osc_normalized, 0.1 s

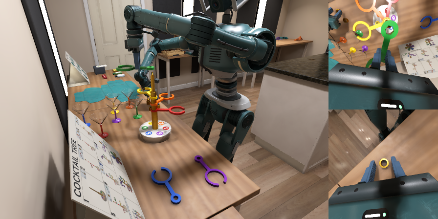R 294 -278 46, -43 25 -87, 50 87 0, 42. L 489 -32 366, 1 0 -100, 50 86 0, 13. Base. Camera 741 766 566, -38 -80 -46, -90 44 -2

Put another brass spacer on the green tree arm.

[-0.003, 0.000, -0.048, 0.000, 0.000, 0.000, 0.24, -0.008, 0.005, -0.030, 0.004, 0.005, -0.001, 1.00, 0.000, 0.000, 0.000]
